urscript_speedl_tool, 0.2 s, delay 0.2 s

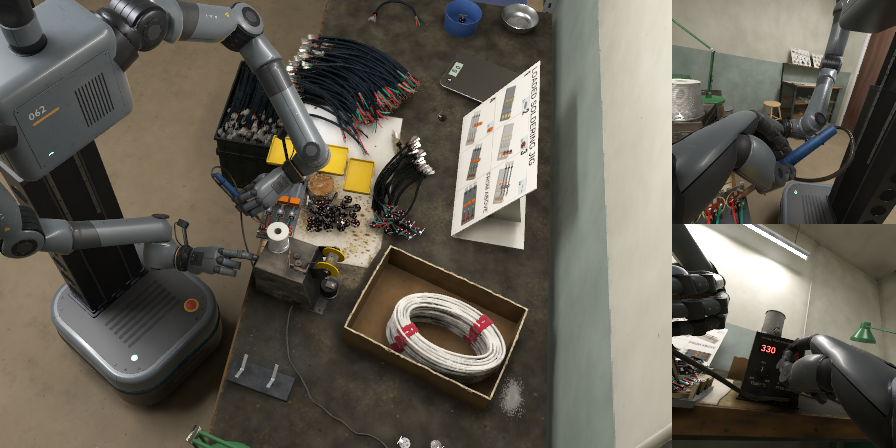R -156 1533 861, 90 44 1, 41 -81 -42, 0, tips 35 77 94, 29 110 121, 6 40 64, -13 37 60. L -176 1476 1020, -74 67 11, 33 21 92, 12, tips 17 -32 123, 25 -61 124, 6 -61 124, -14 -60 121. Base. Camera 2322, 4 84 54, 100 -4 0

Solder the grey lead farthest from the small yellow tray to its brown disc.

speedl(in_tool([0.000, 0.000, 0.000, 0.00, 0.00, 0.00]), a=5) # right
rq_move(255) # right
set_thumb([0.000, 0.000, 0.000]) # right
set_index([0.000, 0.000, 0.000]) # right
set_middle([0.000, 0.000, 0.000]) # right
set_ring([0.000, 0.000, 0.000]) # right
speedl(in_tool([-0.008, 0.004, 0.009, 0.00, 0.00, 0.00]), a=5) # left
rq_move(255) # left
set_thumb([0.000, 0.000, 0.000]) # left
set_index([0.000, 0.000, 0.000]) # left
set_middle([0.000, 0.000, 0.000]) # left
set_ring([0.000, 0.000, 0.000]) # left
set_base([0.000, 0.000, 0.00])
